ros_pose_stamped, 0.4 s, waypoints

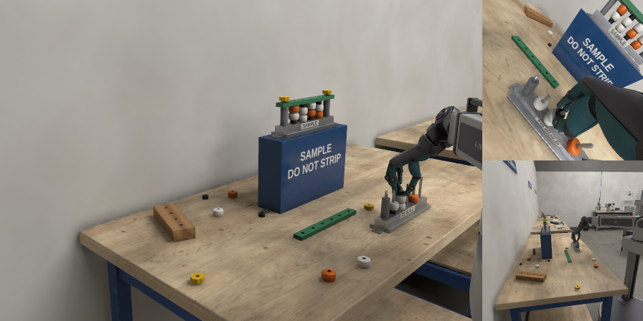R 311 -513 91, 0 0 -100, 100 -9 0, 18, tips 15 30 123, 21 62 123, 4 64 123, -12 58 119, -28 59 108. Base. Camera 209 807 526, 39 -88 -27, -91 -41 0
pose: {position: {x: 0.3112, y: -0.5135, z: 0.0906}, orientation: {x: -0.740, y: -0.673, z: 0.000, w: 0.000}}
gripper: {position: 0.0180}
thumb: {thumb_x: 0.0148, thumb_y: 0.0300, thumb_z: 0.1227}
index: {index_x: 0.0209, index_y: 0.0625, index_z: 0.1227}
middle: {middle_x: 0.0036, middle_y: 0.0636, middle_z: 0.1234}
ring: {ring_x: -0.0124, ring_y: 0.0576, ring_z: 0.1194}
little: {little_x: -0.0278, little_y: 0.0592, little_z: 0.1078}
base: {forward: 0.0000, left: 0.0000, turn_left: 0.000}

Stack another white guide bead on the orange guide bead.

pose: {position: {x: 0.3112, y: -0.5134, z: 0.0906}, orientation: {x: -0.740, y: -0.673, z: 0.000, w: 0.000}}
gripper: {position: 0.0288}
thumb: {thumb_x: 0.0148, thumb_y: 0.0250, thumb_z: 0.1217}
index: {index_x: 0.0209, index_y: 0.0695, index_z: 0.1227}
middle: {middle_x: 0.0036, middle_y: 0.0689, middle_z: 0.1234}
ring: {ring_x: -0.0124, ring_y: 0.0696, ring_z: 0.1194}
little: {little_x: -0.0274, little_y: 0.0713, little_z: 0.1081}
base: {forward: 0.0000, left: -0.0002, turn_left: 0.000}
